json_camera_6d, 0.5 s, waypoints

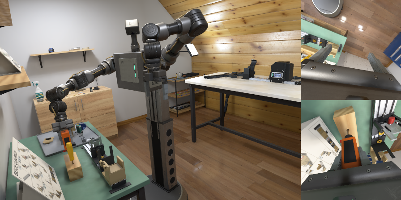R -475 238 1188, 30 94 -13, 87 -22 44, 42. L 27 -22 982, 9 96 27, 66 14 -74, 110. Base. Camera 1527, -9 -96 -27
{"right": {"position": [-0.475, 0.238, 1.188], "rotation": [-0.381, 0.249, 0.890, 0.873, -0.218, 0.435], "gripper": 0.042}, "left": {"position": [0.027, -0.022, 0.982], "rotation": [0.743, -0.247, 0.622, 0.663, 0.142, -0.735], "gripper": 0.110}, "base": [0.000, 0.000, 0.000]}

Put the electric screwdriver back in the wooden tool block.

{"right": {"position": [-0.474, 0.248, 1.191], "rotation": [-0.382, 0.246, 0.891, 0.874, -0.215, 0.435], "gripper": 0.032}, "left": {"position": [0.028, -0.022, 0.983], "rotation": [0.743, -0.246, 0.622, 0.663, 0.142, -0.735], "gripper": 0.110}, "base": [0.000, 0.000, 0.000]}
